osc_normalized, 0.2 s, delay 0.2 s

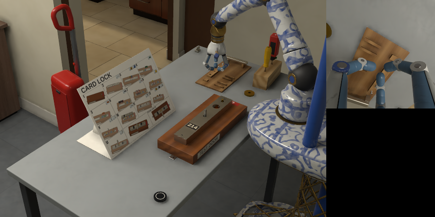R 531 -156 79, -1 1 -100, 100 1 -1, 18, tips 0 -19 133, 14 8 132, -14 8 133. Base. Camera -427 1508 1151, 50 -66 -56, -79 -61 0

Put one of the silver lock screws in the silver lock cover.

[0.105, -0.237, -0.051, 0.000, 0.000, 0.000, 0.77, 0.000, 0.000, 0.000, 0.016, 0.010, 0.013, -0.022, 0.008, 0.013, 0.000, 0.000, 0.000]
